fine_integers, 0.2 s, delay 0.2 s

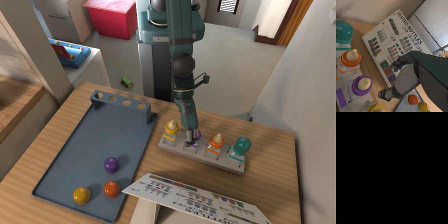R 641 15 197, 0 0 -100, 100 0 0, 68, tips 15 5 124, 21 88 125, 4 88 125. Base. Camera 1000 -118 812, -59 10 -80, 14 99 2
64140,1487,19702,-22210,-22160,42,6789,1482,518,12438,2128,8813,12539,431,8801,12539,0,0,0

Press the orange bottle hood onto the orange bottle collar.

65360,-8966,18351,-24109,-20180,22,6824,1483,489,12435,2125,8833,12538,454,8825,12540,2,0,-2
